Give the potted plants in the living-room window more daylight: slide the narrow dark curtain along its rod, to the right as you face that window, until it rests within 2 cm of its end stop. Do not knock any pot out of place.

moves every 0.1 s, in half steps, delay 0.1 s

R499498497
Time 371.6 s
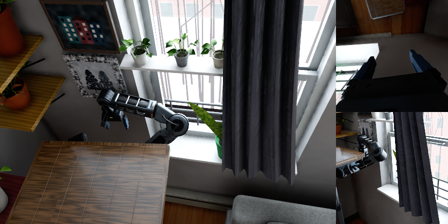C550 R402794472500600501400500509094e484758443

R510496499508498502500
R527496501519496504500
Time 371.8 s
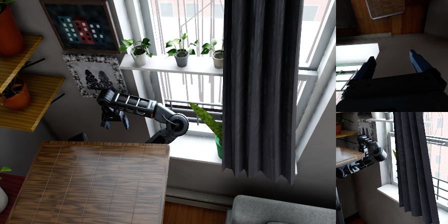C550 R402794472500600501400500509094e484758443

R546496503530494508500
R562496505541494514500e563572409
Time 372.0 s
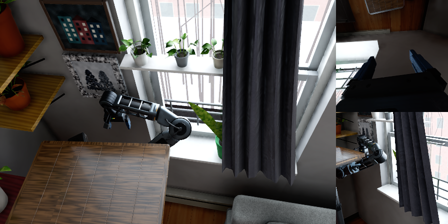C550 R408794472497599513400496507094e490763437

R574494507548498518500e568578366
R579492506550504521500e562606358
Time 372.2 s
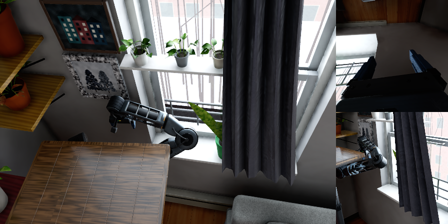C550 R413794473492597525401490504094e494768431

R579492506550508526500e546640370
R579492506547512531500
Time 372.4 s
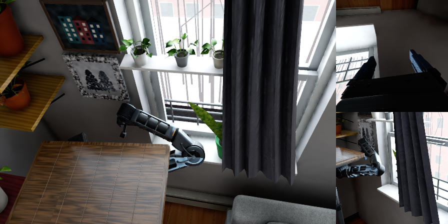C550 R422793474485589542402481504094e500778416

R579492503541516532500
R578492500537520537500
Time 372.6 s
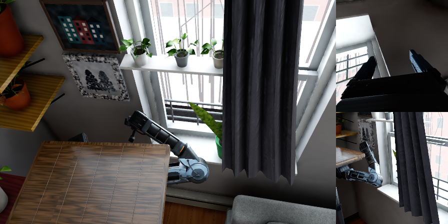C550 R433793475475576560406466505094e503804399

R575494496533524539500
R575494494528528541500
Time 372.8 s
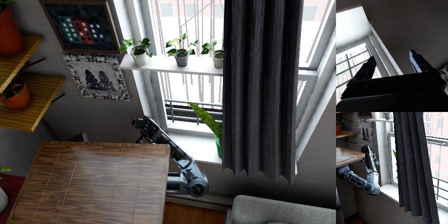C550 R439792475472567568411455507094e502812394

R569492491524528543500
R569492488520530546500
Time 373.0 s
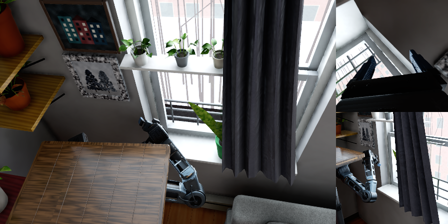C550 R449792474469553579422438511094e496834385

R569494484516532548500
R568494481514532549500
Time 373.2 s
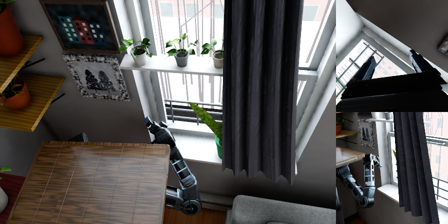C550 R454792473470545584432428514094e493839383

R566492477512532553500
R566492473509532553500
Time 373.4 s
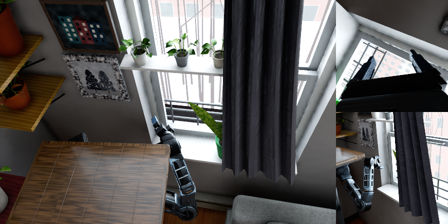C550 R461792471472535589449416517094e488848379

R563492469508532555500
R561492465507532557500
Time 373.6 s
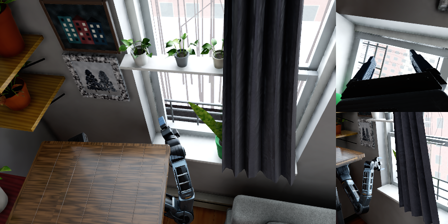C550 R470791467478526594474405520094e481857375

R561492461505534556500e460532469
R561490456505534556500e466524467
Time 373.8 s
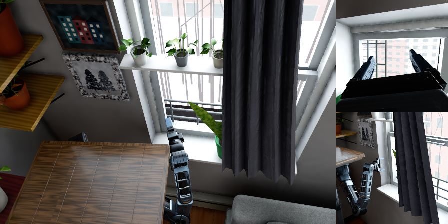C550 R475791465483521596491402520094e478859374

R560488454506534559500e471520470
R561488452508534559500e474516472
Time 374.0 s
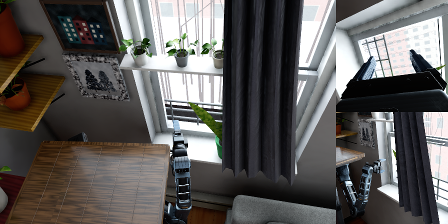C550 R482790460491516598514403517094e475862371

R561486449508534559500
R563484446510534560500
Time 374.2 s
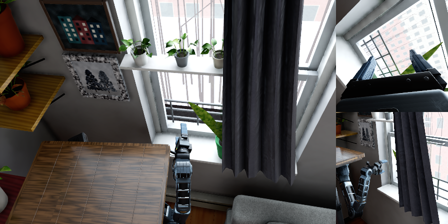C550 R490789454503512599542410510094e471864366

R567482446512534560500
R570480445515536559500
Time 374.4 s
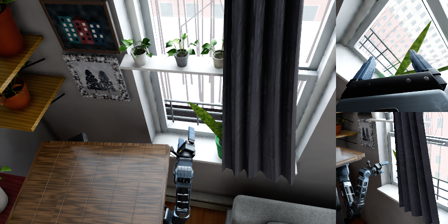C550 R495788449510510599557418502094e470864365

R574478445518536558500
R579476446520536557500
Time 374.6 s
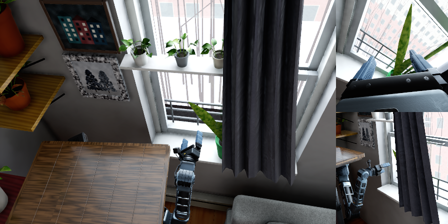C550 R503786444521508597573432489094e469864362

R586474450525538558500
R594472454529538555500
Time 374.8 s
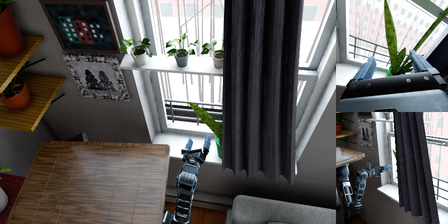C550 R512784438533506594583450474094e469863360

R597472463530536549500
R594474472531534543500
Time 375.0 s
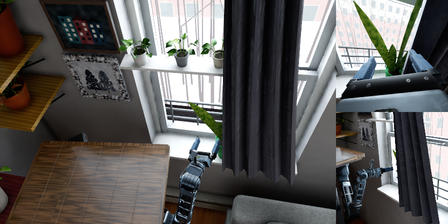C550 R522781434544504590586471459094e470862360

R579478482527528534500
R560484490521520523500
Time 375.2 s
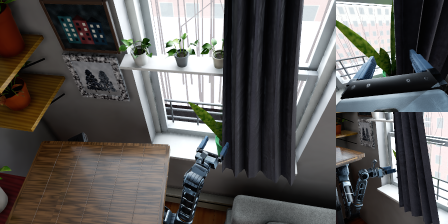C550 R532779431554502584584489446094e472860361

R537490496513512514500
R515494497
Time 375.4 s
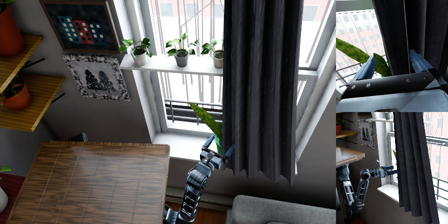C550 R538778431559501581581499441094e474859362

hold
hold
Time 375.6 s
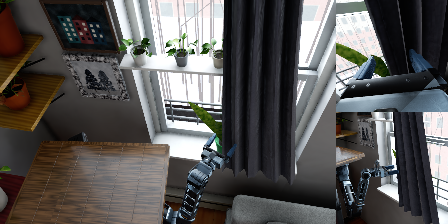C550 R539778431560501580580500440094e474859363

hold
R498496499
R497494498
hold
R495494497
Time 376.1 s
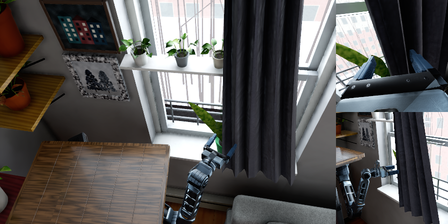C550 R539778431560501580580500440094e474859363

hold
hold
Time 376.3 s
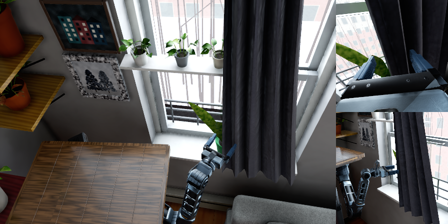C550 R539777431560501580580500440094e474859363

hold
R517496507
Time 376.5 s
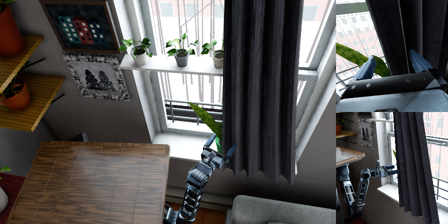C550 R538777431560501580580500440094e474858363

R532496516
R536498525
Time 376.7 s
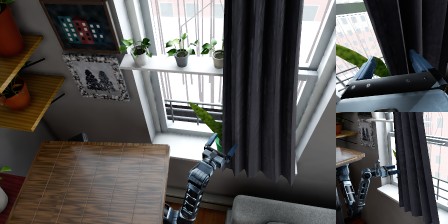C550 R541777432560501580580500440094e475858363

R528498527500500500460
R518496521500502500460
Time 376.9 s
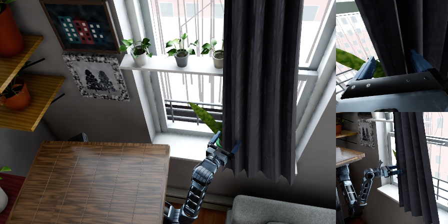C550 R545777435560501580580500440094e477857365

R511496513500502500460
hold
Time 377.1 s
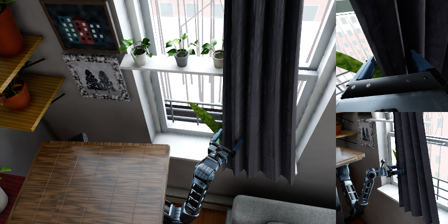C550 R547777437561501580580500439093e478856367

R502496501501500498463
hold
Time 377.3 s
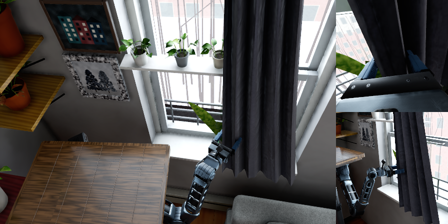C550 R547777438560501580580500440075e478856367

hold
R506496497
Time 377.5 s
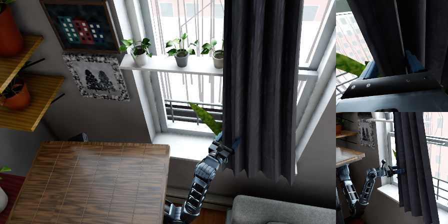C550 R547777438561501580580500439072e478856367

R516496495
R533496491
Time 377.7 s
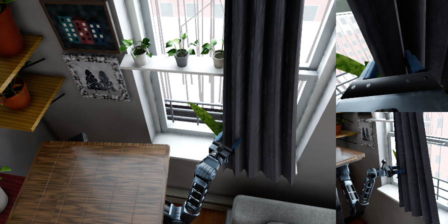C550 R548777438561501580580500439071e478856367

R543496490
R548494488
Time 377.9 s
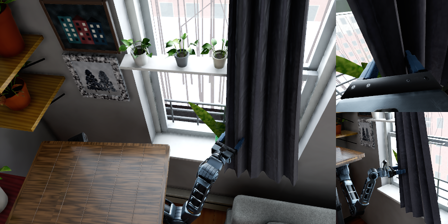C550 R552777437561501580580500439072e479855368

R548494488
R548494488502500501500
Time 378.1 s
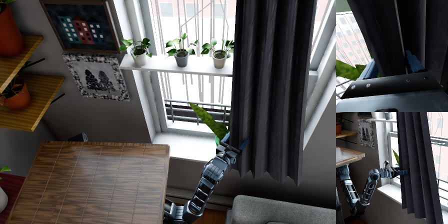C550 R558778435561501580580499439072e481853367

R546494487e512480495
R546494487e512478495
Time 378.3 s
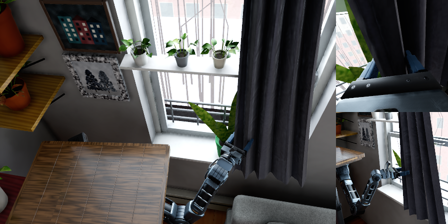C550 R562778435561501580580499439071e481852368

R546492487
R546492487
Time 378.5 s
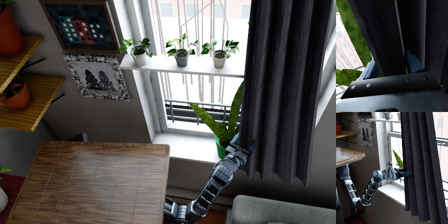C550 R567778434561501580580499439071e483850367

R545492489
R544492488
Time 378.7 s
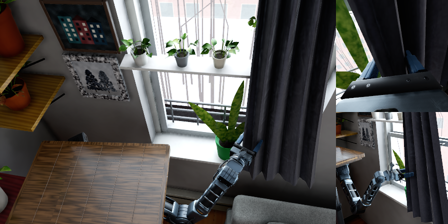C550 R572778433560501580580499440071e484848367

R544492488
R546490487
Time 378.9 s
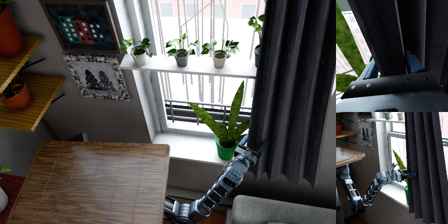C550 R576778432561501580580499439071e485845367

R546490487
R545490486
